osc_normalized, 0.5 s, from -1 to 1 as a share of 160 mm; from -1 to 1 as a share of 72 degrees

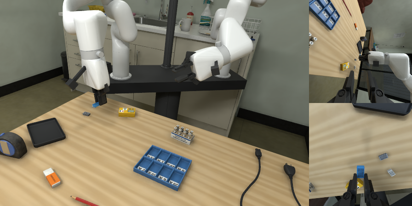R 543 -452 856, 4 12 -99, -84 -53 -10, 14. L 586 -171 960, 11 -92 -37, -9 -38 92, 28. Camera 1259 -451 1225, -85 24 -48, 23 97 8

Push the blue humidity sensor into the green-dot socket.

[0.091, 0.639, 0.312, 0.103, -0.185, 0.614, 1.00, 0.047, -0.421, -0.165, 0.000, 0.000, 0.000, 0.38]
